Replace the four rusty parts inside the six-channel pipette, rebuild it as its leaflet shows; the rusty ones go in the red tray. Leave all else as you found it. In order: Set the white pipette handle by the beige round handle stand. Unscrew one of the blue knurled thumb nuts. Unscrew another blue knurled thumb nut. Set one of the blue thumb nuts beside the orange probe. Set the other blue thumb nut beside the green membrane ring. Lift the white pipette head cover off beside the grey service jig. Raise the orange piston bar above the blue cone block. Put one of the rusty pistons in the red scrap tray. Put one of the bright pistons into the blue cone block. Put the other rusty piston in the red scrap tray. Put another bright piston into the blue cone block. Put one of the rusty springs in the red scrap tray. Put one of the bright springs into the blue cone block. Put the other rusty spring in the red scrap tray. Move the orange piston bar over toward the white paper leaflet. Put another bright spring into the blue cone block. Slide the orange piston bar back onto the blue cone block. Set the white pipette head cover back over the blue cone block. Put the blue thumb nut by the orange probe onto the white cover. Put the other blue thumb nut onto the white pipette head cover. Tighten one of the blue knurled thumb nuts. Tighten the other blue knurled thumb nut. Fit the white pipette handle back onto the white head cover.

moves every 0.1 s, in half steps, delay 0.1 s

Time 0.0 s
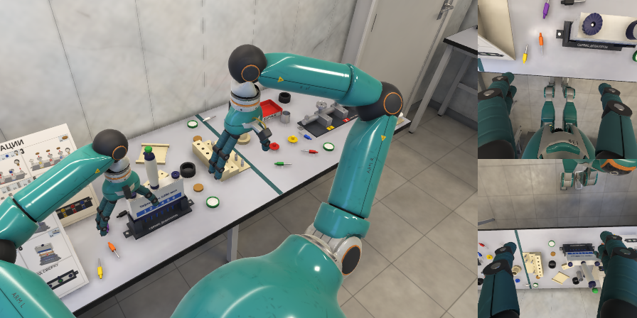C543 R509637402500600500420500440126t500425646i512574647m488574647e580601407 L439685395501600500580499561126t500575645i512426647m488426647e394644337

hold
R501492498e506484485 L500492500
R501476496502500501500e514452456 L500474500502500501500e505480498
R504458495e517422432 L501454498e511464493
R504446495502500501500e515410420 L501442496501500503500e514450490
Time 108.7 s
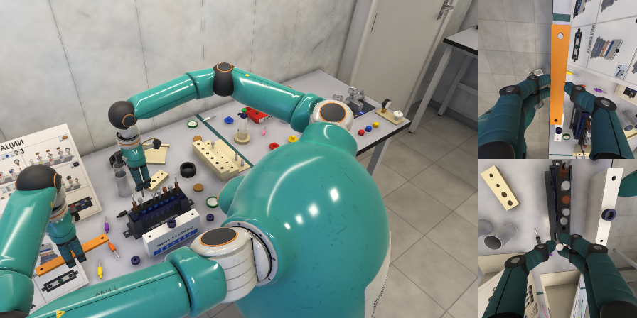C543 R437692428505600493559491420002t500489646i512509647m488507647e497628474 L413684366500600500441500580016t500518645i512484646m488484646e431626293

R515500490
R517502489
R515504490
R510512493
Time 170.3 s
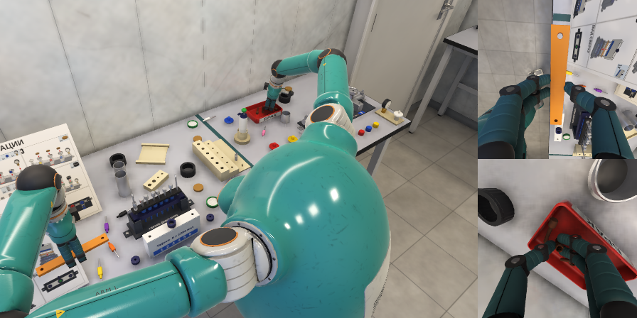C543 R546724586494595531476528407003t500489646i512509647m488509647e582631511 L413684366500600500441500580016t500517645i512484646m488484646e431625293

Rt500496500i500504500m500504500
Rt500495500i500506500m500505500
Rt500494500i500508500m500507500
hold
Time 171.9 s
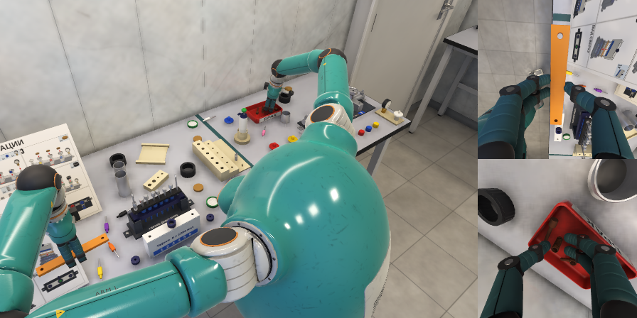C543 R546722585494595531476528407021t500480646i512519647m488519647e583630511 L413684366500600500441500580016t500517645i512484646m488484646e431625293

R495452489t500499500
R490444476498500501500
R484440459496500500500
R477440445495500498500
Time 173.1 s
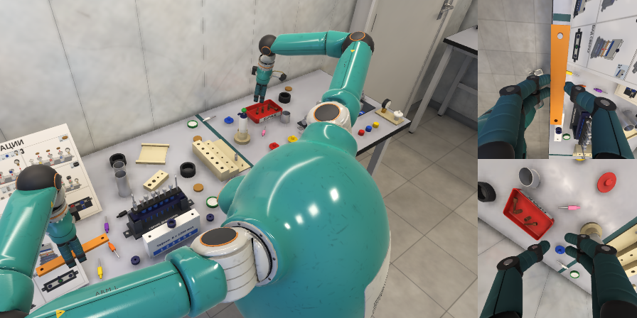C543 R529687546497598517480516403022t500480646i512519647m488520647e597614503 L413684366500600500441500580016t500517645i512484646m488484646e431625293

R460478411488496499500
R458492407489496496500e480494505
R457502405489498496500e473494509
R457510410488498499500e471498510
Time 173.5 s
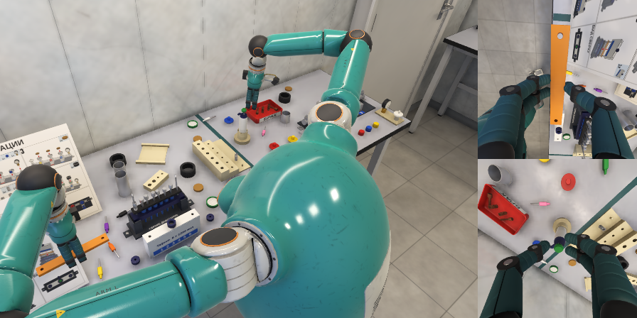C543 R518685522498600509483508402022t500480646i512519647m488520647e593612505 L413684366500600500441500580016t500517645i512484646m488484646e431625293

R462534416490498498500e464504513
R465554426490496498500
R470564437493498499500
R475566445493498499500
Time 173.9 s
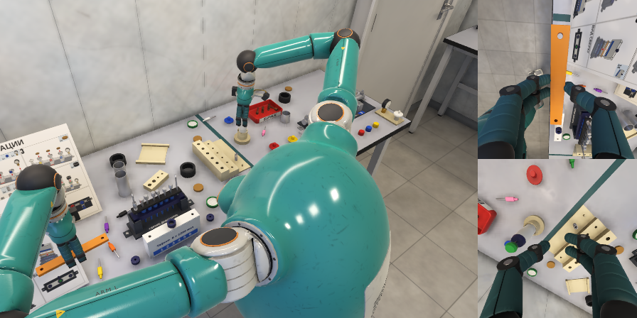C543 R511697506500600503484503401022t500480646i512519647m488520647e584615508 L413684366500600500441500580016t500517645i512484646m488484646e431625293

R480560456
R486552467496500500500
R492542479
R495532489
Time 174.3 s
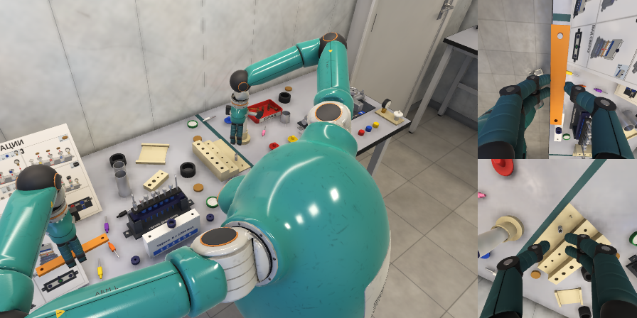C543 R509706500500600500485500401022t500480646i512519647m488520647e578619510 L413684366500600500441500580016t500517645i512484646m488484646e431625293

R498518496
hold
R500500500
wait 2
R501514502
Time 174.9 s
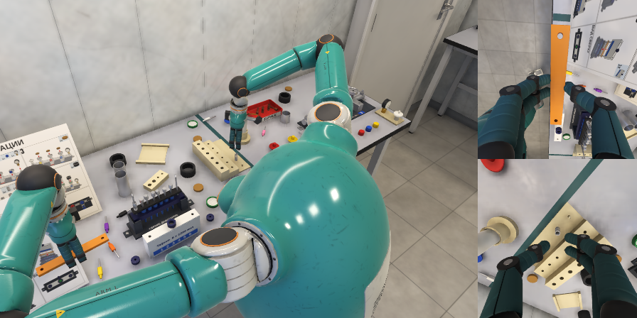C543 R508709500500600500485500401022t500480646i512519647m488520647e577620511 L413684366500600500441500580016t500517645i512484646m488484646e431625293

R500530504
R503540505
R502544504e484512504
R501544502
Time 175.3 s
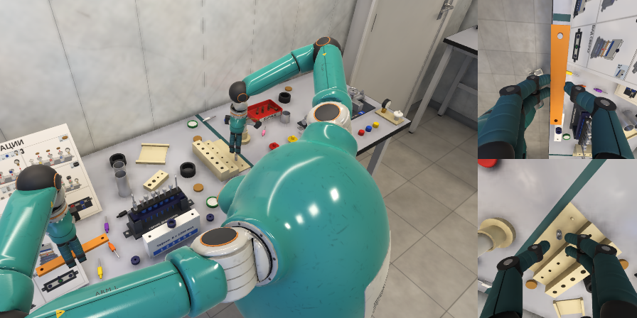C543 R509718500500600500485500401022t500480646i512519647m488520647e574623511 L413684366500600500441500580016t500517645i512484646m488484646e431625293

R498536501
R501530502
R500522500
R500512500
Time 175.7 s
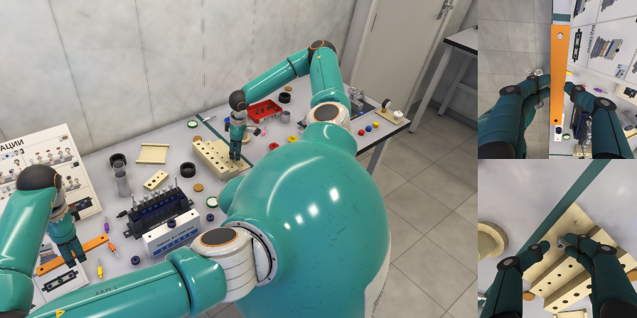C543 R509724500500600500485500401022t500480646i512519647m488520647e572626512 L413684366500600500441500580016t500517645i512484646m488484646e431625293

hold
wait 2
Rt500506500i500494500m500494500
hold
Rt500506500i500494500m500494500
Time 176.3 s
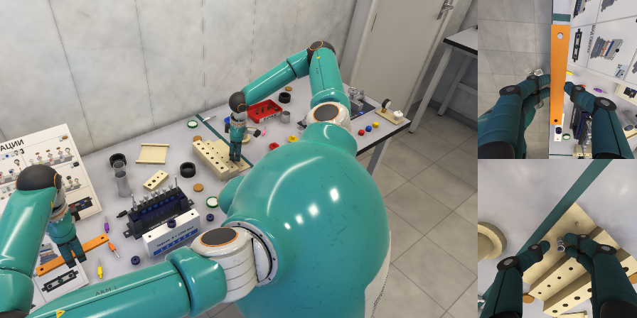C543 R509724500500600500485500401017t500482646i512517647m488517647e572626512 L413684366500600500441500580016t500517645i512484646m488484646e431625293

Rt500506500i500494500m500494500
Rt500506500i500494500m500494500
Rt500506500i500494500m500494500
Rt500506499i500493499m500494499
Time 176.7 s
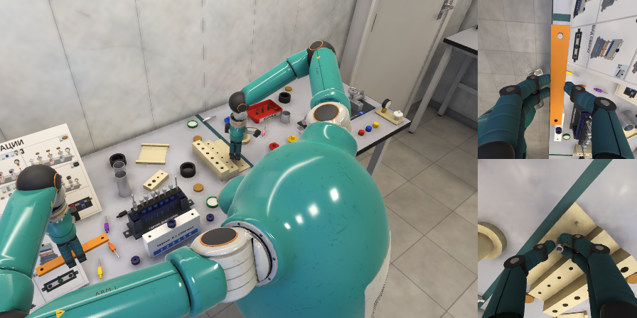C543 R509724500500600500485500401003t500490646i512510647m488510647e572626512 L413684366500600500441500580016t500517645i512484646m488484646e431625293

Rt500502499i500497499m500498499
Rt500502498m500498498
Rm500498499
hold
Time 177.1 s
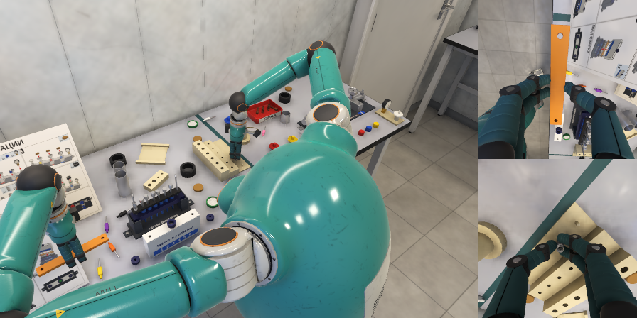C543 R509724501500600500485500401001t500490645i512508647m488509647e572626512 L413684366500600500441500580016t500517645i512484646m488484646e431625293

hold
R500482500
R499464498
R494448492500496500500
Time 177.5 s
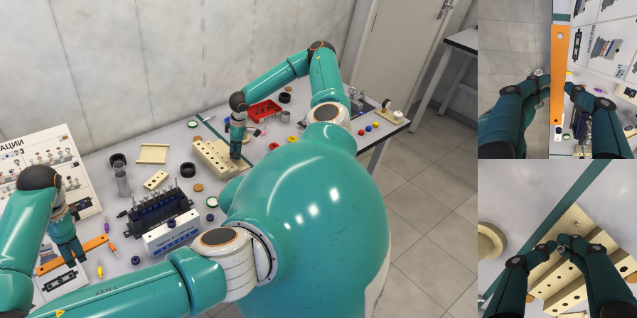C543 R509720500500600500485500401001t500491645i512508647m488509647e573624512 L413684366500600500441500580016t500517645i512484646m488484646e431625293

R487438479500492500500
R473430464500484500500
R462432447499476498500
R452438432499466498500e448480499
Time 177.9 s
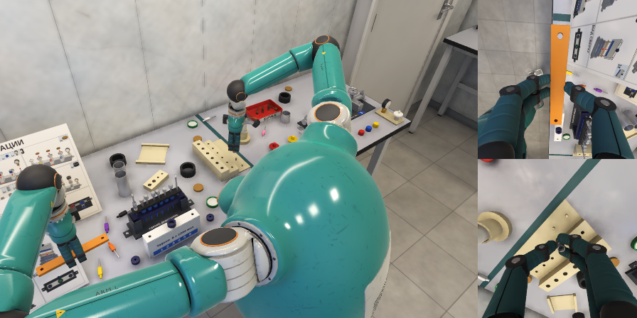C543 R505707495500600500494500400000t500491645i512508647m488509647e571620511 L413684366500600500441500580016t500517645i512484646m488484646e431625293

R444446425500460500500e434480497
R442450420500454500500
R441452418500450500500
R441454418500448500500
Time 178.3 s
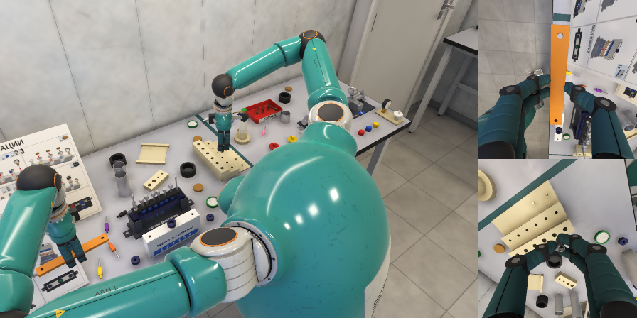C543 R493695478500600500526500403000t500491645i512508647m488509647e555616510 L413684366500600500441500580016t500517645i512484646m488484646e431625293

R442452420500448500500
R442452420500448500500e414480472
R441454418500448500500e415478464
R441458418500450500500e414482458
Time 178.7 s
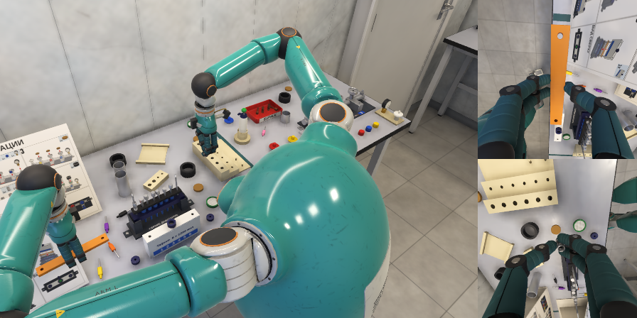C543 R480685460500600501562500421000t500491645i512508647m488509647e536612504 L413684366500600500441500580016t500517645i512484646m488484646e431625293

R439464419498454501500e416486453
R441474418499460498500
R443482421500466500500
R453502434498474501500
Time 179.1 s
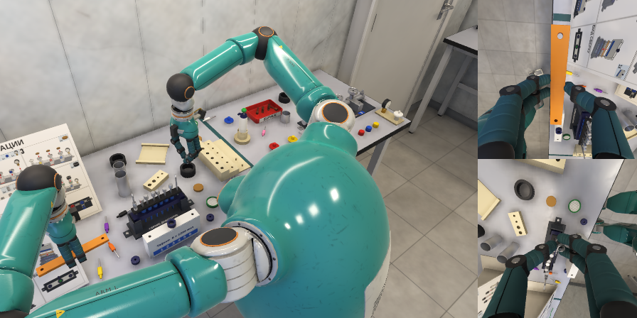C543 R465677440501600500586499448000t500491645i512508647m488509647e517611492 L413684366500600500441500580016t500517645i512484646m488484646e431625293

R463516449499482503500
R476526470501490502500
R488530486
R496520497
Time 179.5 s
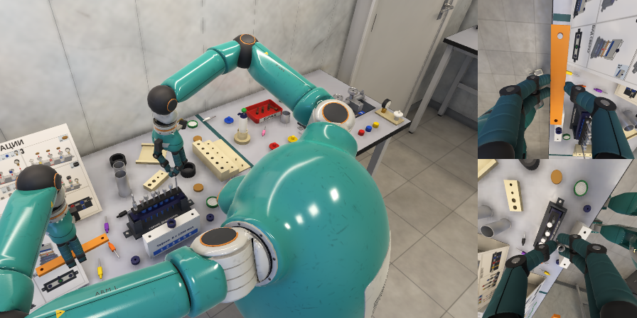C543 R459681432500600501590500457000t500491645i512508647m488509647e509614487 L413684366500600500441500580016t500517645i512484646m488484646e431625293

hold
hold
R502500499
hold
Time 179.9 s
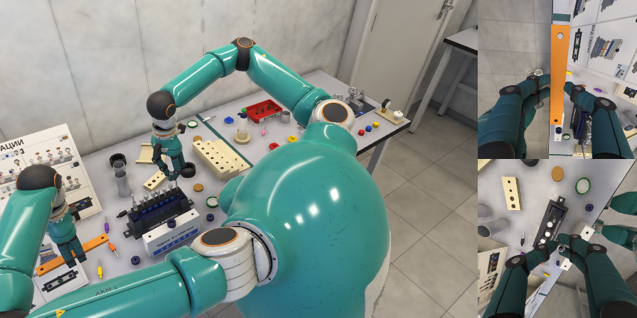C543 R459683432500600500590500456000t500491645i512508647m488509647e509615487 L413684366500600500441500580016t500517645i512484646m488484646e431625293

hold
hold
R500500509
R503500519e512494510
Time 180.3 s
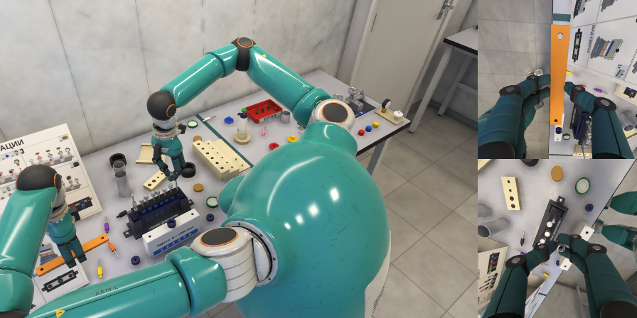C543 R459683432500600500590500456000t500491645i512508647m488509647e510615487 L413684366500600500441500580016t500517645i512484646m488484646e431625293

R503502523
R505500522
R505502522
R504502521
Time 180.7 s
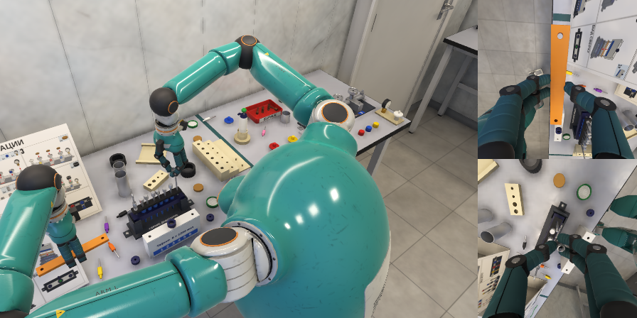C543 R460684438500600500590500456000t500491645i512508647m488509647e513614490 L413684366500600500441500580016t500517645i512484646m488484646e431625293

R501508515
R500514509
R500516504
R500512500
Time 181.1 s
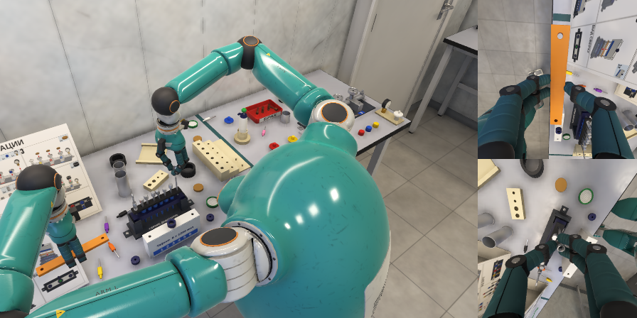C543 R460686440500600500590500456000t500491645i512508647m488509647e514616491 L413684366500600500441500580016t500517645i512484646m488484646e431625293

R500506500
R500502500
hold
hold
R500512500
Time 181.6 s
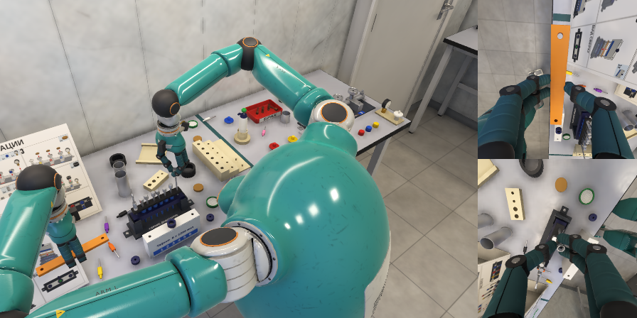C543 R461687440500600500590500456000t500491645i512508647m488509647e514616491 L413684366500600500441500580016t500517645i512484646m488484646e431625293

R500524500
R500532500
R500538500
R500540500 Lt500484493m500512495
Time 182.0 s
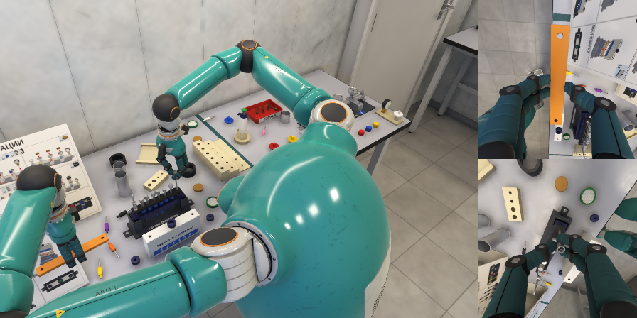C543 R460693440500600500590500456000t500491645i512508647m488509647e513620492 L413684366500600500441500580016t500517645i512484646m488484646e431625293

R500540500e495516498
R500536500e495512498
R500528500
R500522500
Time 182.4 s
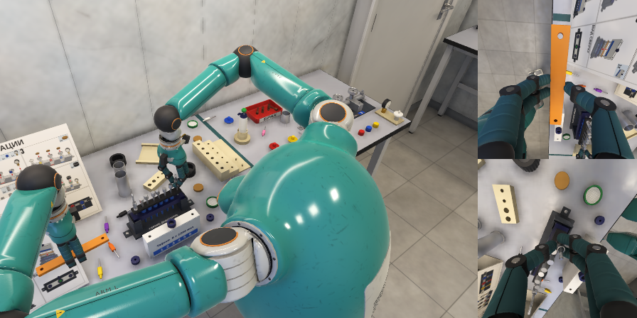C543 R461701440500600500590500456000t500491645i512508647m488509647e512624491 L413684366500600500441500580016t500517645i512484646m488484646e431625293

R500516500
hold
R500502500
hold
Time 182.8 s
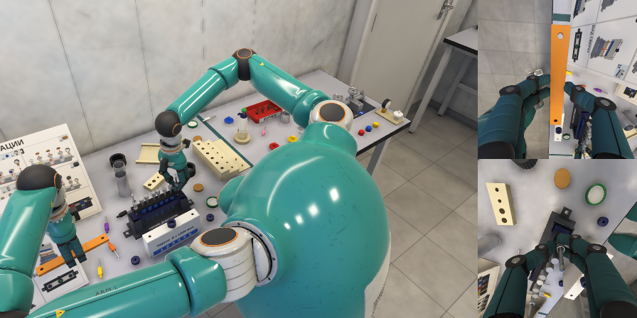C543 R461703440500600500590500456000t500491645i512508647m488509647e512625491 L413684366500600500441500580016t500517645i512484646m488484646e431625293

hold
Ri500498499
Rt500501500i500500499m500500499
R500502500500498500500t500495501i500505500m500505500 L502500504
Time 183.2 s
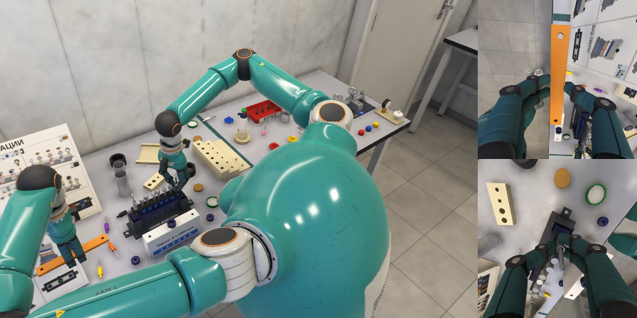C543 R461703440500600500590500456000t500491645i512508647m488509647e511625491 L413684366500600500441500580016t500517645i512484646m488484646e431625293

R500500500t500490500i500510500m500510500 L511498517
R500498500t500489500i500511500m500510500 L522496531
R500484500500502500500t500493500 L531494547
R500470500 L539494559
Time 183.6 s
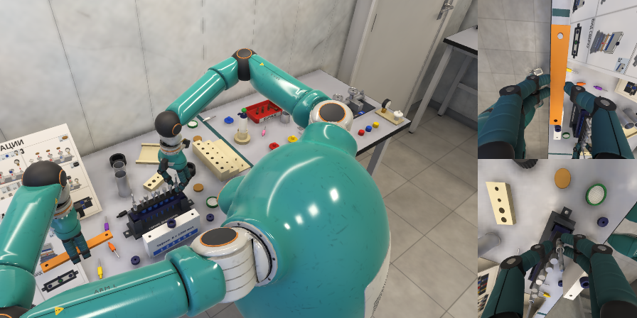C543 R461703440500600500590500457019t500481645i512517646m488517646e512624491 L416683371500600500440500580016t500517645i512484646m488484646e428627298

R500456500 L546494569
R503446501 L551494575e472508574
R510434511 L554494580e475506584
R522432521 L556496584e479508591
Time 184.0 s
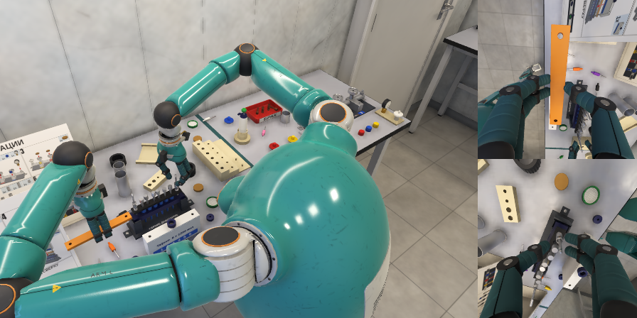C543 R461690440500600500590500456022t500480646i512520646m488519646e514618492 L428682388500600500440500580016t500517645i512484646m488484646e422629314

R541444537 L556498584
R558468554 L555502582
R567486562e583486545 L553500579
R571500565e589492543 L548502572
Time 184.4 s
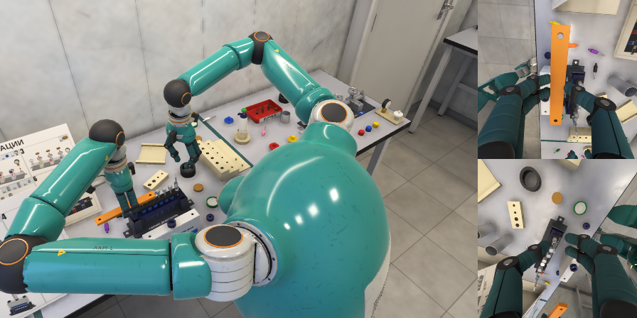C543 R471682449500600500590500456022t500480646i512520646m488519646e529613501 L439682405500600500440500580016t500517645i512484646m488484646e420631335

R566506561e586498537 L539508559
R561510554e578502530 L531518545500500500500
R551506548e569500521 L520522530
R543506541 L512522519
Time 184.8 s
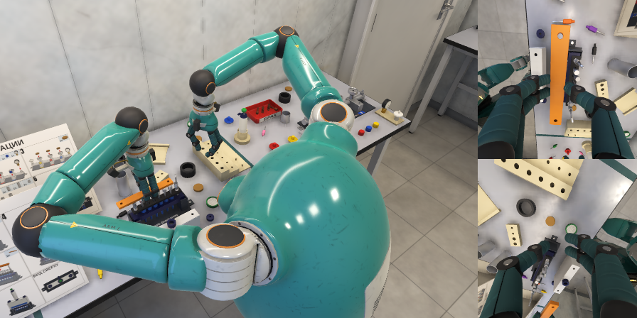C543 R485683462500600500590500456022t500480646i512520646m488519646e546613507 L447684417500600500440500580016t500517645i512484646m488484646e421633347

R533504530 L504516509
R524502521
R513502512 L499500498
hold
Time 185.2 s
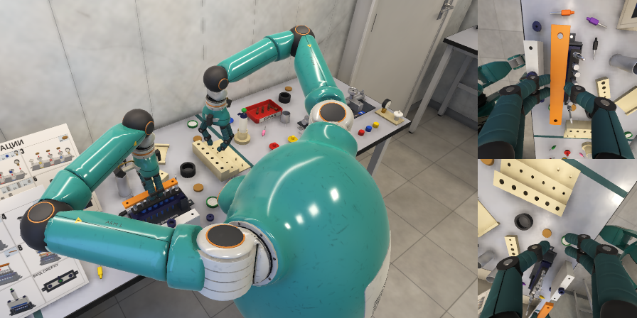C543 R492684469500600500590500456022t500480646i512520646m488519646e554613509 L448687418500600500440500580016t500517645i512484646m488484646e421634348

hold
hold
L500500513
L501500529
